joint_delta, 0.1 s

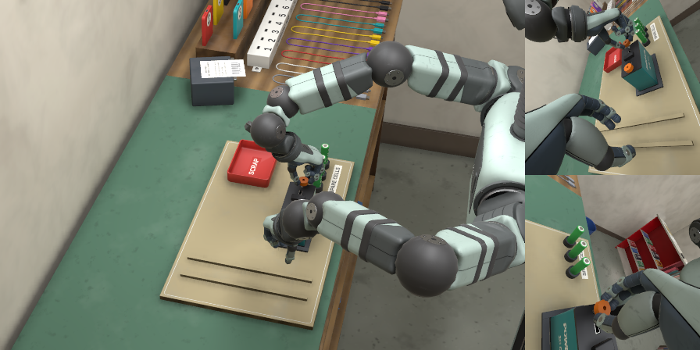R joints 118 -20 5 56 -52 -99 -146, 477 -46 973, 0 0 -100, -78 -63 0, 15, tips 13 25 104, 21 53 106, 5 52 105, -8 36 47. L joints 141 54 39 116 32 -18 -79, 470 198 1000, 0 0 -100, -57 82 0, 34, tips 13 -16 104, 20 -62 105, 5 -62 105, -8 -34 55. Torso joints 722. Base. Camera 265 1357 2236, 16 -73 -66, -97 -23 2

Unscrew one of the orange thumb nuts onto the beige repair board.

R502504508496506490498486t502513496i499492497m500496498r500500500 L500500500500500500500499t500501500i500500500m500500500r499500500 B500500500
